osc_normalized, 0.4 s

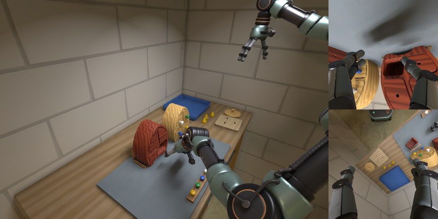R 622 19 1349, 0 0 -100, 0 100 0, 126, tips 0 -75 146, 12 74 147, -12 74 147. L 510 468 942, 58 8 -81, -10 99 3, 83, tips 0 51 145, 12 -49 147, -12 -49 147. Base. Camera -72 736 1520, 83 -29 -47, -32 -95 1

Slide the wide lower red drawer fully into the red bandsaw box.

[0.000, 0.000, 0.000, 0.000, 0.000, 0.000, -1.00, 0.000, 0.000, 0.000, 0.000, 0.000, 0.000, 0.000, 0.000, 0.000, 0.110, -0.310, 0.038, 0.043, 0.012, -0.434, -0.32, 0.000, 0.000, 0.000, 0.000, 0.000, 0.000, 0.000, 0.000, 0.000, 0.000, 0.000, 0.000]
